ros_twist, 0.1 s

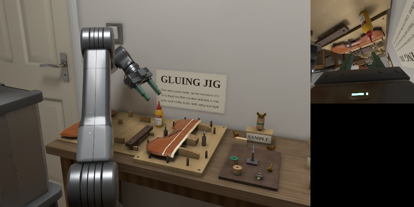R 599 148 154, -9 -76 -64, 96 -24 16, 56. Base. Camera -416 -460 507, 82 48 -31, 50 -86 -1

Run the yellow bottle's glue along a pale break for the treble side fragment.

twist: {linear: {x: 0.005, y: 0.185, z: -0.120}, angular: {x: -1.00, y: 0.36, z: 1.27}}
gripper: {position: 0.056}
cmd_vel: {linear: {x: 0.000, y: 0.000}, angular: {z: 0.00}}
